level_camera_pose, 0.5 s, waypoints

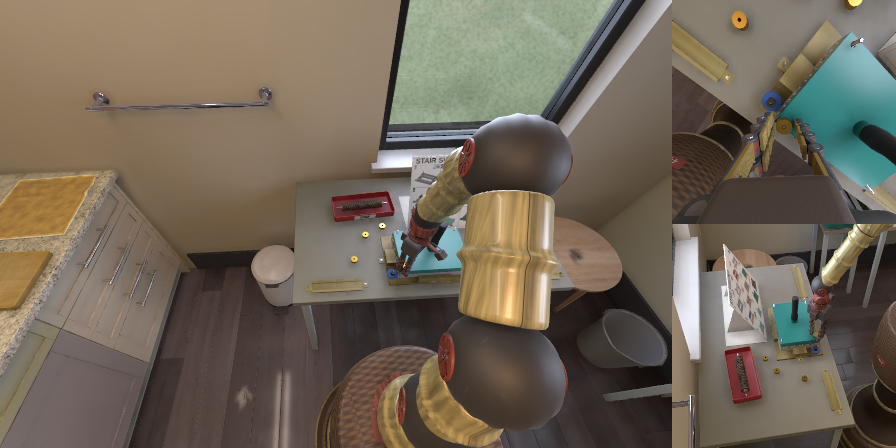R 243 854 469, 0 100 0, 70 0 71, 33. Base. Camera 951, 0 80 60, 100 0 0
R561714367500600500570500571033 B500500500

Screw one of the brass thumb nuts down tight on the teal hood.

R561714367500600500468500595033
